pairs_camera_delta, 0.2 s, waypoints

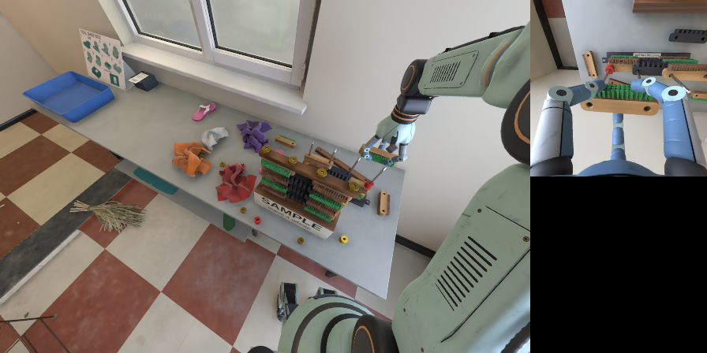R 377 -68 607, 8 60 80, -52 -66 54, 49, tips 0 -31 146, 26 14 145, -33 18 147. Base. Camera 774, 0 -55 -84

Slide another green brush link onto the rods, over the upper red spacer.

position x=+0 y=+15 z=+23 rotation rx=+0.1 ry=-0.2 rz=+0.6 grip=-14 thumb thumb_x=+0 thumb_y=+3 thumb_z=-2 index index_x=-5 index_y=+2 index_z=-1 middle middle_x=+11 middle_y=-7 middle_z=-3 | base forward=+0 left=+0 turn_left=+0.0
